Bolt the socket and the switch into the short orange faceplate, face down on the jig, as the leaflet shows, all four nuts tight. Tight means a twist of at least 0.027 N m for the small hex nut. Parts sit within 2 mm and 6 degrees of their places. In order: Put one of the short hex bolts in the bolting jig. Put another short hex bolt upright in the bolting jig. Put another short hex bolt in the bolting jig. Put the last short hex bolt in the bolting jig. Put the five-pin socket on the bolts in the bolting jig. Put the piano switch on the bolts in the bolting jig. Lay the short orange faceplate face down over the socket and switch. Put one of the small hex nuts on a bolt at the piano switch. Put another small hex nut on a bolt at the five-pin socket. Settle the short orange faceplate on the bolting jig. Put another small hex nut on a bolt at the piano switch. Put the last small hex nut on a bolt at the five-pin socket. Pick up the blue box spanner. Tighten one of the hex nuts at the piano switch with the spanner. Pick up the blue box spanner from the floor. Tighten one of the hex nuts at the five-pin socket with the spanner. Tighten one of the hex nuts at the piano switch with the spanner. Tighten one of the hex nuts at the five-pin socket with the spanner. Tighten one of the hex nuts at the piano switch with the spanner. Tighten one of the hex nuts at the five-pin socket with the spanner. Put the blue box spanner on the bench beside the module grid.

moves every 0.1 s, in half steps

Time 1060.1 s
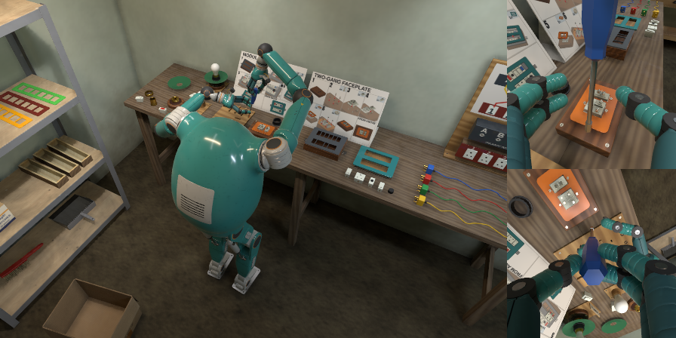C548 R503773633482598501423487437016t500482645i512514646m488515646e554741576 L493801636593534490489500401049t500534645i512467646m488468646e381813607

R523498505511418486500e496484499 L534536499
R521498507510416487500e496478496 L535532498
R523502505508416488500e498478496 L535534498
R521502504507416487500e497484497 L537530496
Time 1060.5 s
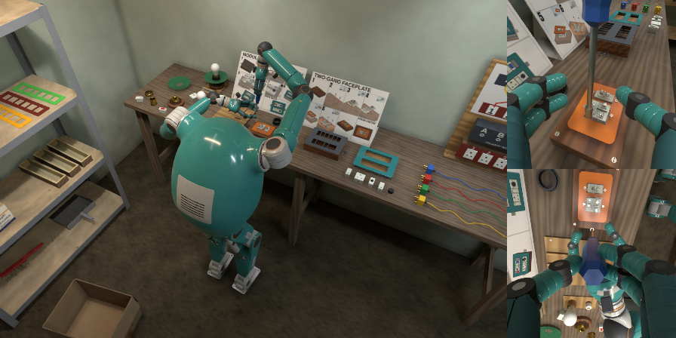C548 R507773634490599500467497406016t500482645i512514646m488515646e553736575 L500808636593534489488500401049t500534645i512467646m488468646e387817607

R521510504505418489500 L537532496
R520512505503422489500 L535528498
R518518504501430490500 L532526495
R511524503501452493500 L525518497
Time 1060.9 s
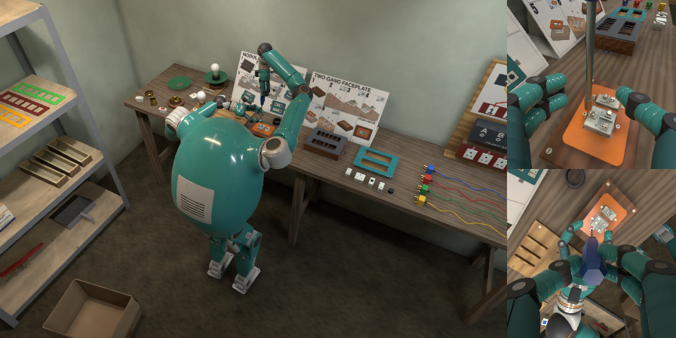C548 R512776635498600500532500405016t500482645i512514646m488515646e553737575 L508815635593534489488500401049t500534645i512467646m488468646e393820607

R506526503501476496500 L514512497
R501518501 L506506500
R499506499500498500500
hold
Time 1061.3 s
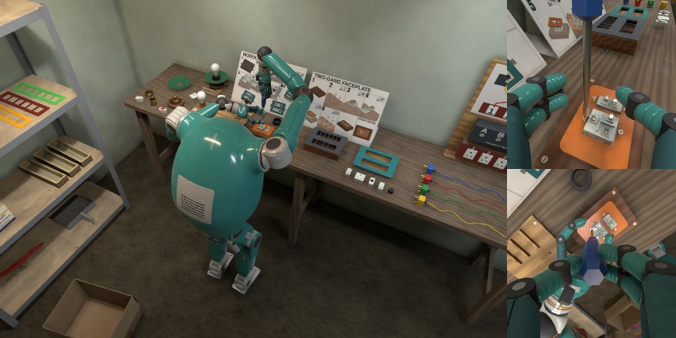C548 R513780636500600500542500409016t500482645i512514646m488515646e554739575 L510817635593534489488500401049t500534645i512467646m488468646e395821606

hold
hold
R500504500500504497500
R500508500501506496500
R500510500501508496500
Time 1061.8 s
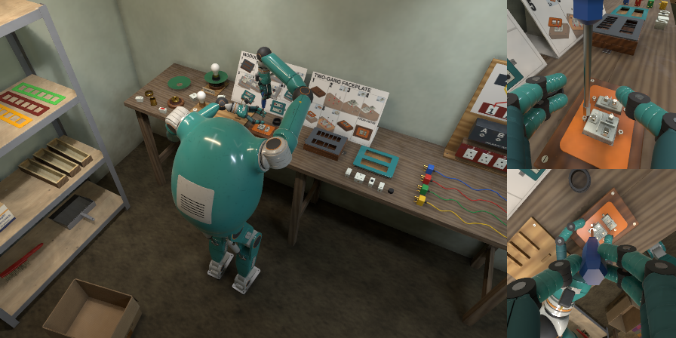C548 R513780635501600500540500409016t500482645i512514646m488515646e554740576 L510817635593535489488500401049t500534645i512467646m488468646e395821606

R503512500501508499500
R503512500500504500500
R503510500
R500506500
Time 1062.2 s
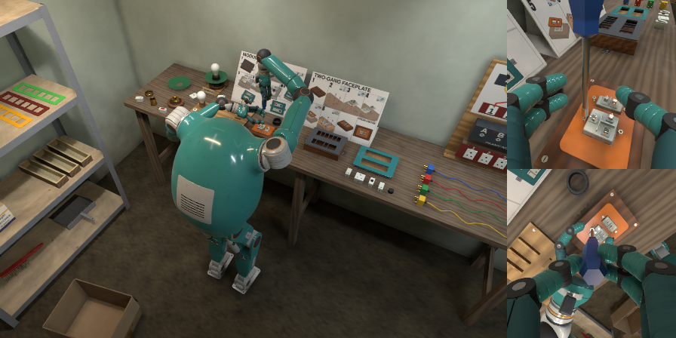C548 R514783635503600501537500407016t500482645i512514646m488515646e554741576 L510817635593535489488500401049t500534645i512467646m488468646e395821606

hold
hold
R500504500
R500508500
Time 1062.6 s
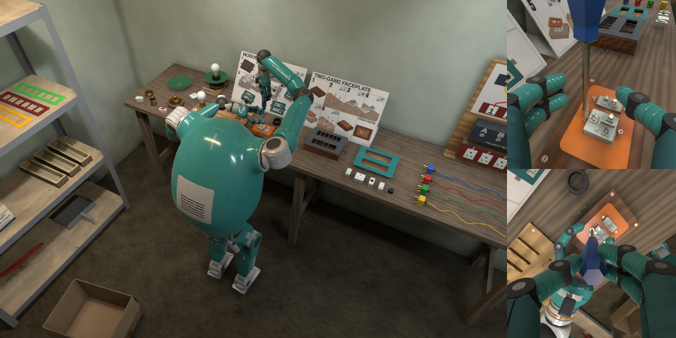C548 R514784635502600501537500407015t500482645i512514646m488515646e554741576 L510817635593535489488500401049t500534645i512467646m488468646e395821606

R500508500
R500508500500506500500
R500508500500540500500
R501508499499578501500e500498500
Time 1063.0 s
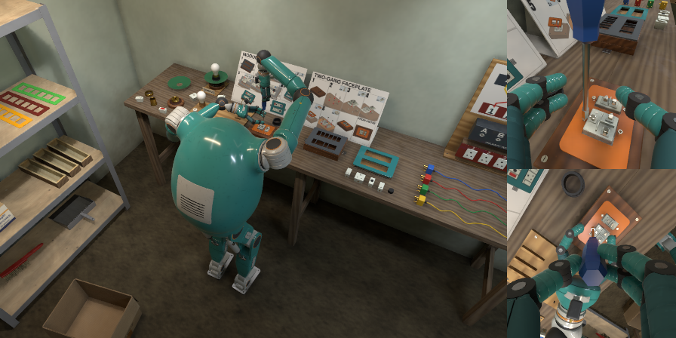C548 R513784635502600501517500401015t500482645i512514646m488515645e554742576 L510817635593535489488500401049t500534645i512467646m488468646e395821606

R501508499499596501500e500496500
R503506497500598500500
R500500497500598500500
R500502497499590501500
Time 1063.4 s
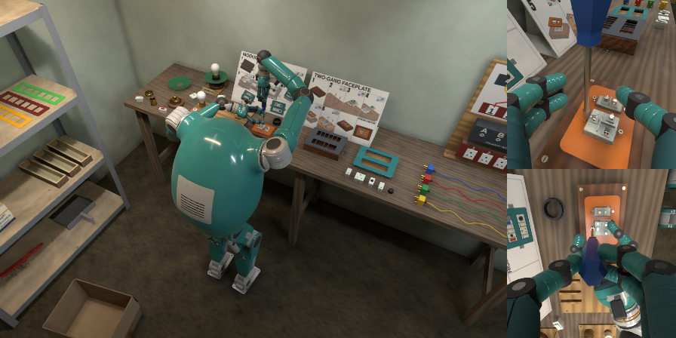C548 R514785635502600498447500415015t500482645i512514646m488515645e554741576 L510817635593535489488500401049t500534645i512467646m488468646e395821607

R500502497499556501500t500513495m500490497
R501502499500520500500
hold
hold
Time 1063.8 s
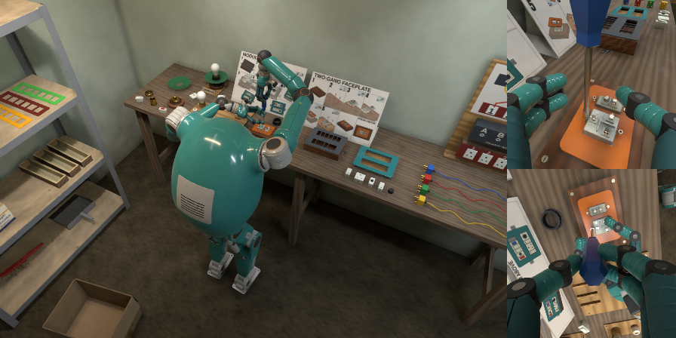C548 R514785634502600498434500425015t500483645i512514646m488515646e554741576 L510817635593535489488500401049t500534645i512467646m488468646e395821607

R499502499500546500500e501496499
R499502499501594501500
R499502499501612501500
R499502499499614501500e503496497
